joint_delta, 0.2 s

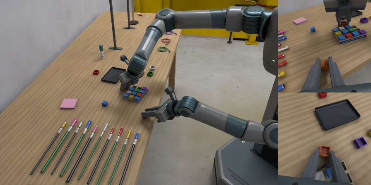R joints 81 61 -98 91 -122 93 125, 598 -606 20, -2 -54 -84, -100 2 1, 28. L joints 50 -10 -59 68 -126 48 -18, 645 -355 31, 23 -81 -55, -96 -27 0, 21. Torso joints 660. Camera 1218 405 866, -46 -65 -60, -80 60 -4

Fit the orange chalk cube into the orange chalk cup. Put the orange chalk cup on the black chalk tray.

R520510506529498511468488 L503500501502499503504489
